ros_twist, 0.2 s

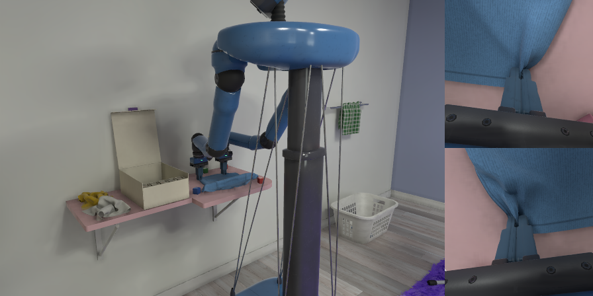R 584 -114 15, 0 0 -100, 0 100 0, 4. L 580 64 15, 0 0 -100, 0 100 0, 4. Base. Camera -892 1002 556, 78 -59 -21, -60 -80 -1

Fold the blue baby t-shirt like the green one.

right_twist: {linear: {x: -0.004, y: 0.001, z: 0.020}, angular: {x: 0.00, y: 0.00, z: 0.00}}
right_gripper: {position: 0.004}
left_twist: {linear: {x: -0.004, y: -0.002, z: 0.014}, angular: {x: 0.00, y: -0.03, z: 0.00}}
left_gripper: {position: 0.004}
cmd_vel: {linear: {x: 0.000, y: 0.000}, angular: {z: 0.00}}
